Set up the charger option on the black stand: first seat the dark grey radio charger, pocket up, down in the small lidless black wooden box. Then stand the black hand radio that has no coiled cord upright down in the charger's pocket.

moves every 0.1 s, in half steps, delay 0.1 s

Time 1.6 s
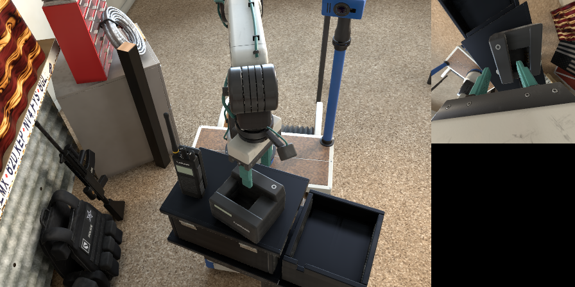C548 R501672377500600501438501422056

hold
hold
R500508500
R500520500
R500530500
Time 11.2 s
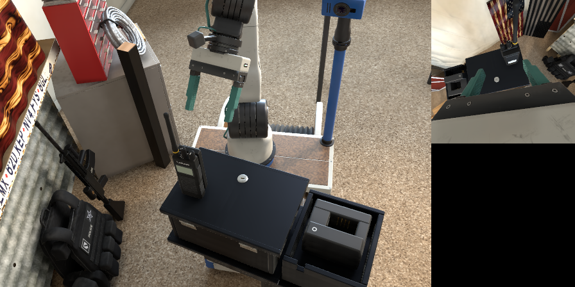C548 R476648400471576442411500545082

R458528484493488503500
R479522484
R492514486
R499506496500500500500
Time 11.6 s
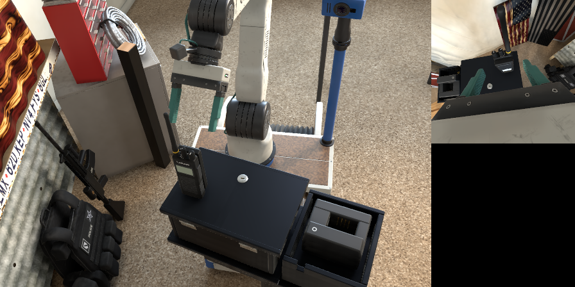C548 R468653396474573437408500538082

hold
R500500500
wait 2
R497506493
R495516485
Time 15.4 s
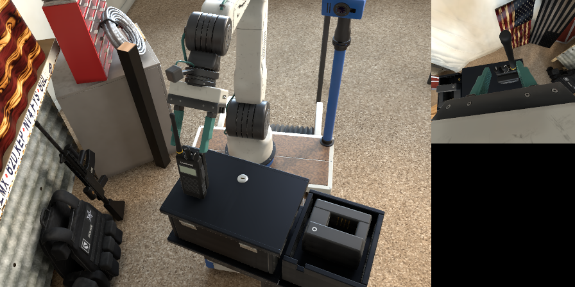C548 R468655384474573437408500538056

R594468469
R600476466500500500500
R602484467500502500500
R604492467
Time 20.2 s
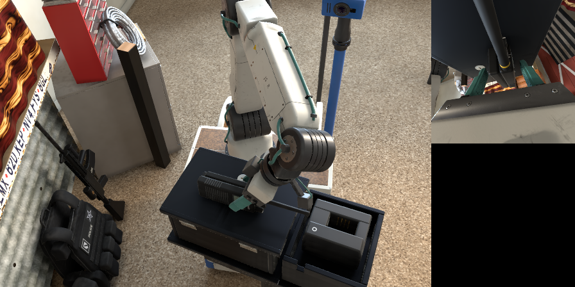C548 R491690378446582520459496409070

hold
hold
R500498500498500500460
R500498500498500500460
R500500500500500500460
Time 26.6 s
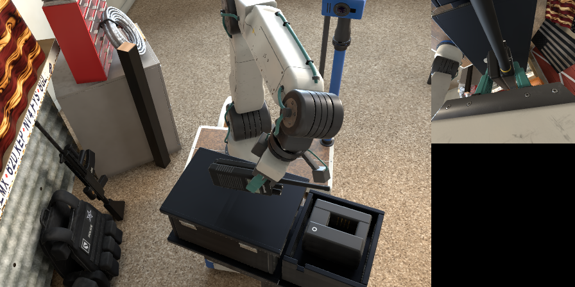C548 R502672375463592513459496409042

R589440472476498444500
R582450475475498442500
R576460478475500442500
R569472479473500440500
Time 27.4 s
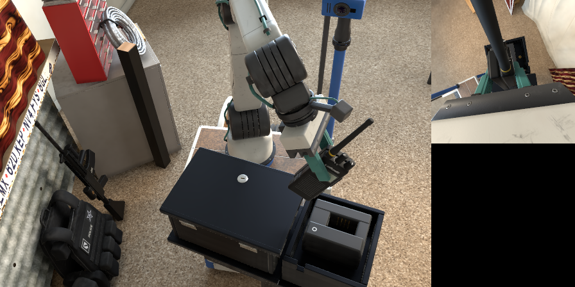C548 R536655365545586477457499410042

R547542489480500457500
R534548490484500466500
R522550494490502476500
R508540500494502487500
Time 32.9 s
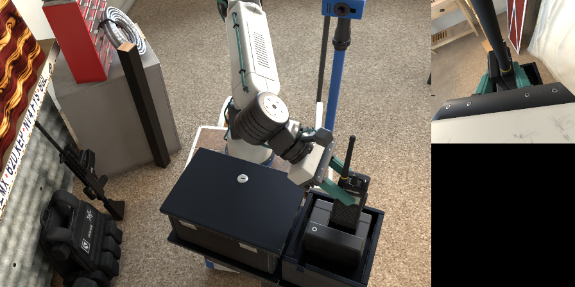C548 R548671362573558464457499410042

R496528501
R496530497
R498528498
R500522502
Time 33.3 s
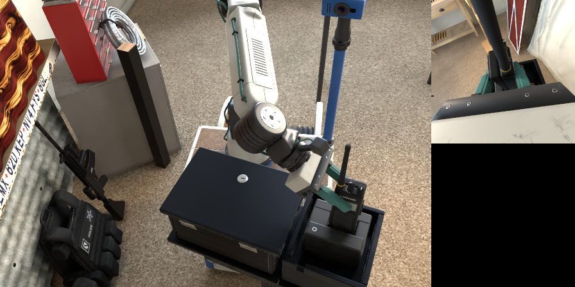C548 R547677362574557464457499410042

R500512502
hold
hold
hold
R500504500
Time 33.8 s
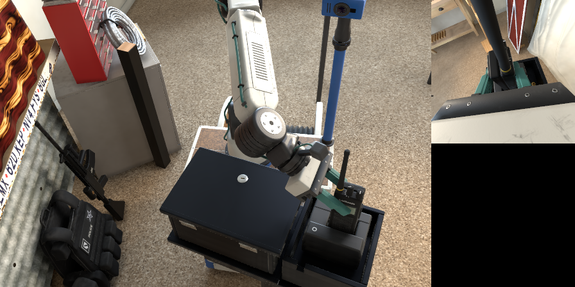C548 R547680362574557464457499410042

R500514500
R500524500
R500528502
R500528502
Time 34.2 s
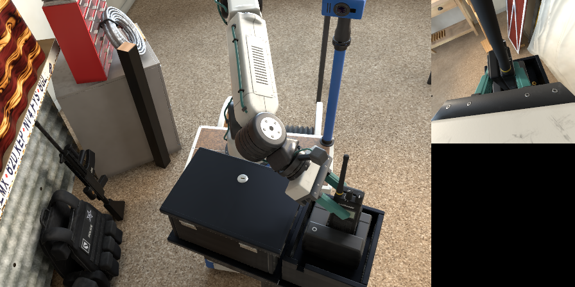C548 R547684362574557464457499410042

R500522502
R500516502
R500512502500500498528
hold
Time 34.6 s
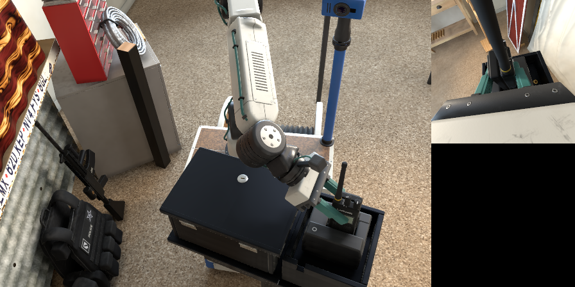C548 R547689362574557464457499410042

R500500500
hold
hold
hold
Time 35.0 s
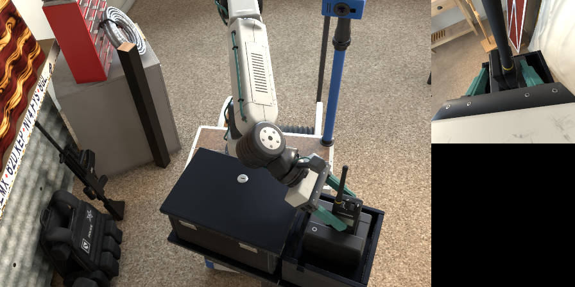C548 R547689362574557464457499410070

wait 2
R495494503500500500505
R486486508500500500518
R473474513
R464464517500500502537
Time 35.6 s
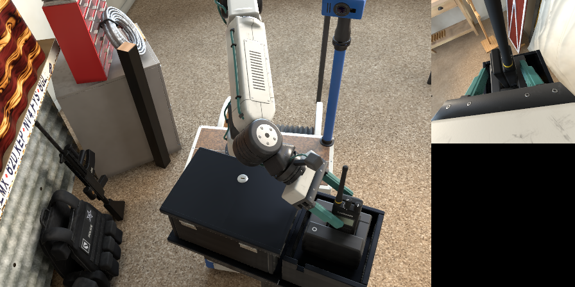C548 R545687363574557464457499410081

R453452523
R448448527500498500503
R450450525
R460460519
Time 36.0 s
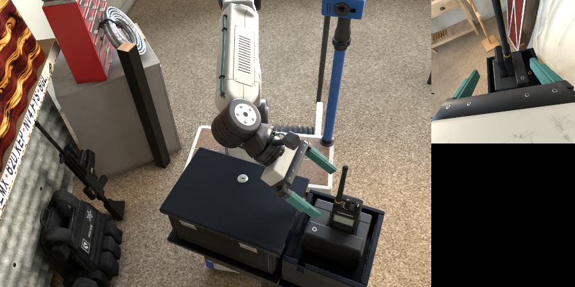C548 R534677368574557464457499410110

R471472515
R482482509
hold
R498498502
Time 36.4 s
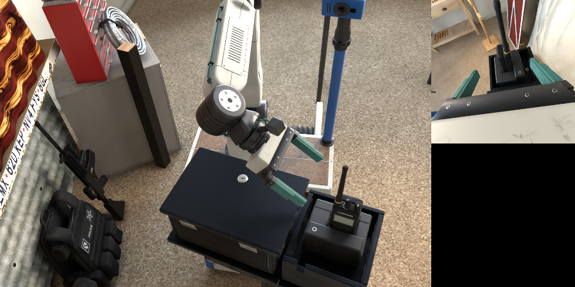C548 R529671371574557464457499410110

hold
R500500500
hold
hold
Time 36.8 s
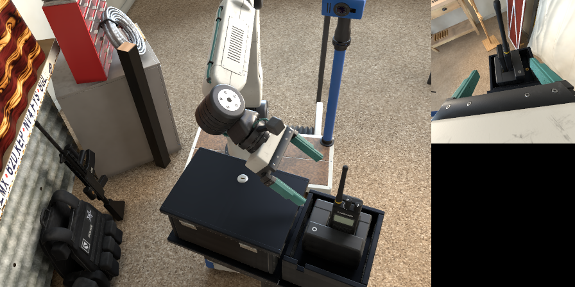C548 R529671371574557464457499410110

hold
hold
hold
hold
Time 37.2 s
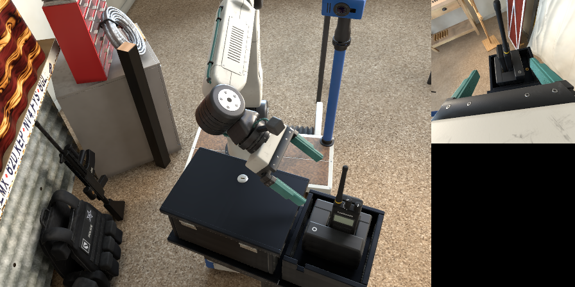C548 R529671371574557464457499410110

hold
hold
hold
hold
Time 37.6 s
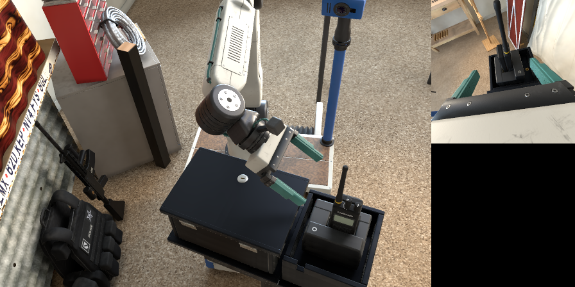C548 R529671371574557464457499410110

done
